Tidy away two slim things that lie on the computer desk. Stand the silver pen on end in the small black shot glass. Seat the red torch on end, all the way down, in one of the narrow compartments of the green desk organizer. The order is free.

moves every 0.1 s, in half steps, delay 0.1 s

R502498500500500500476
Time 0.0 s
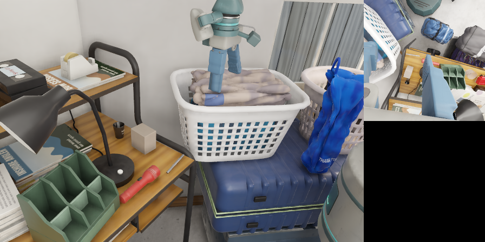C532 R526577413500600501440501420090e608471386

R491514505498508500500
R477538512494522499500
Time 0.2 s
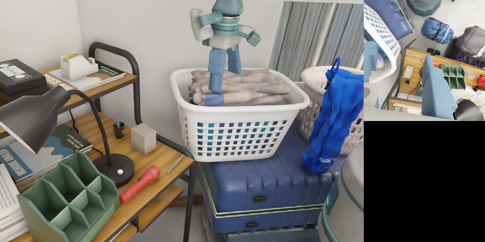C532 R526578414500600500439500421089e606472387

R464554517490534499500
R460560516490536501500
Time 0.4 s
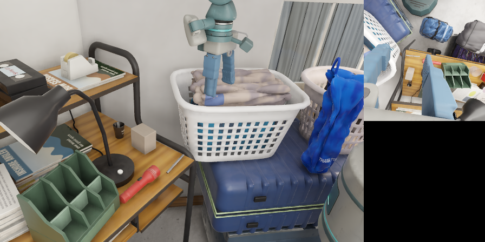C532 R521584416501600496429498430066e600475390

R460562516490536501500
R462562517490538501500
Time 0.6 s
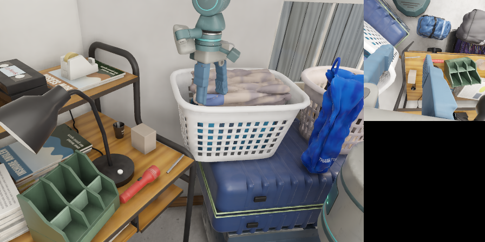C532 R517591417500600492420496440066e594479393

R462562517490538501500
R462560519492536501500
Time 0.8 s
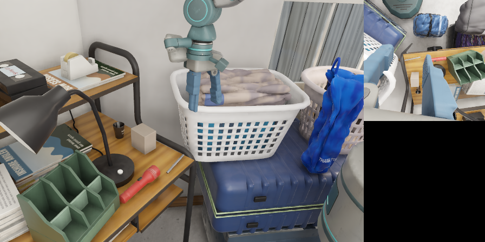C532 R512599419499599488412494453066e588484396

R460560518492536501500
R460562516490536501500
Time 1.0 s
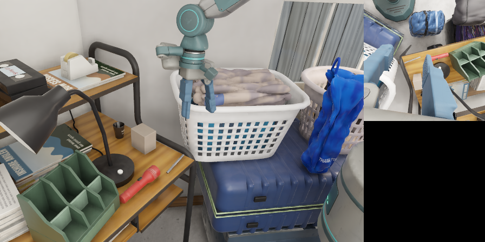C532 R508606421498599485406492465066e583489400

R462562517490536501500
R462562519492538501500
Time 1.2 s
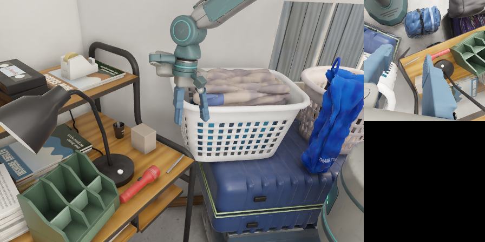C532 R503613423496598482403492479066e578495403

R462562519492538501500
R462562519490536501500
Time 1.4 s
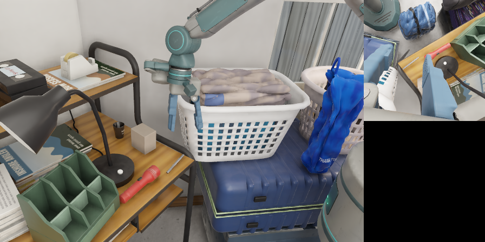C532 R498620425493598479401491494066e573501406

R462562519490536501500
R462562519492536503500
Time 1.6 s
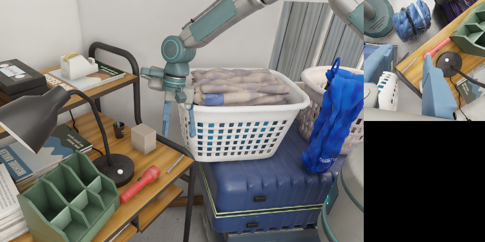C532 R494627427490597476401492508066e570508409

R462562519492538503500
R462560519490538501500
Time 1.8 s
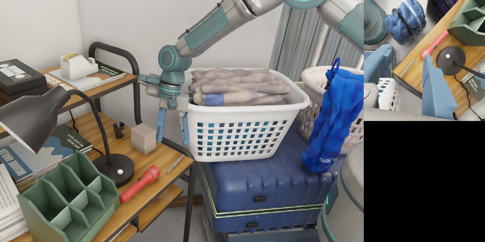C532 R490634429486596475403492522066e566514412

R462562519490536503500
R464562519492536503500
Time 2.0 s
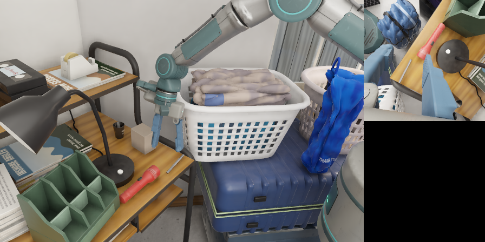C532 R485642432482595473407493536066e563521415

R466560519492536503500
R466556519492536503500
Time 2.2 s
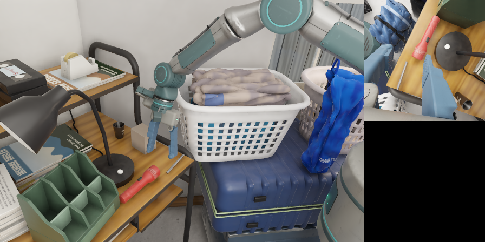C532 R481649434478594473413494548066e561528417

R477540514494526501500
R491516505
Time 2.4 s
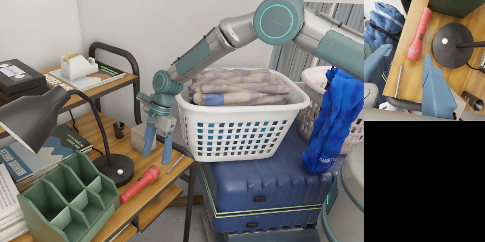C532 R478654435475593472419495558066e560534418

R500498500500502502500
hold
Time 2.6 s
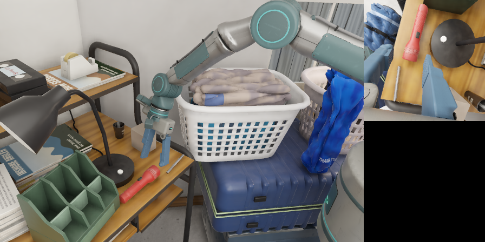C532 R478654435474593472419495559066e560534418

hold
hold
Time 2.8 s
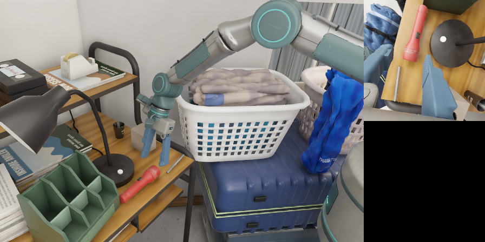C532 R478654435474593472419495559066e560534418

hold
R506494499
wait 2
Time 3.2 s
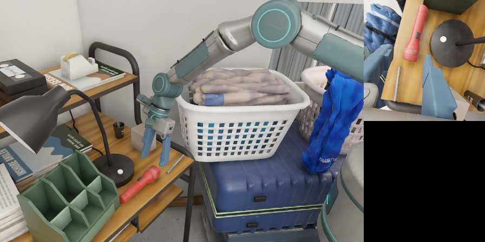C532 R478654435474593472419495559066e560533418

hold
R501524490
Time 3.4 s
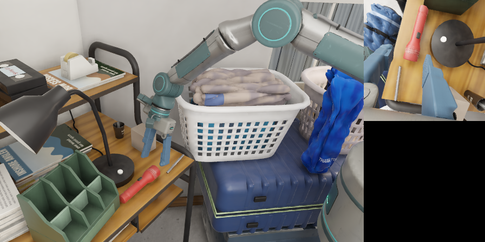C532 R478654435474593472419495559066e560533418

R502552482
R503558486
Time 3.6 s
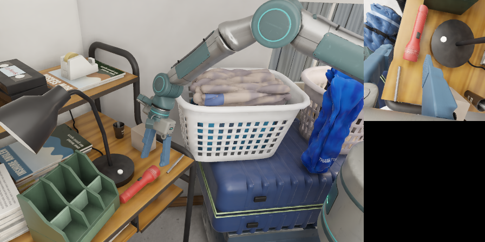C532 R478658434474593472419495558066e558537418

R504546496
R506532499
